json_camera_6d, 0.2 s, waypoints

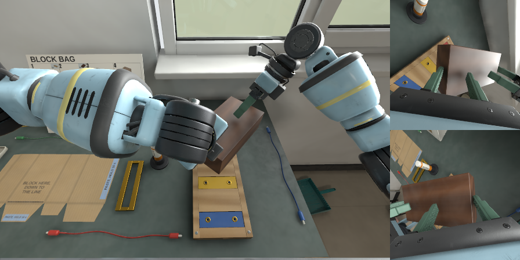R 144 -64 519, -47 62 63, 52 -38 77, 80. L 31 34 436, 21 14 97, 64 -77 -2, 53. Base. Head 0 49. Camera 563, 0 -66 -75
{"right": {"position": [0.144, -0.064, 0.519], "rotation": [-0.715, -0.684, 0.144, 0.517, -0.379, 0.767], "gripper": 0.080}, "left": {"position": [0.031, 0.034, 0.436], "rotation": [-0.741, -0.623, 0.252, 0.639, -0.769, -0.022], "gripper": 0.053}, "base": [0.000, 0.000, 0.000], "head": [-0.001, 0.850]}

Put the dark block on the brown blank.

{"right": {"position": [0.137, -0.060, 0.515], "rotation": [-0.722, -0.678, 0.136, 0.493, -0.367, 0.789], "gripper": 0.078}, "left": {"position": [0.034, 0.028, 0.438], "rotation": [-0.744, -0.619, 0.251, 0.628, -0.776, -0.054], "gripper": 0.050}, "base": [0.000, 0.003, 0.003], "head": [-0.001, 0.850]}
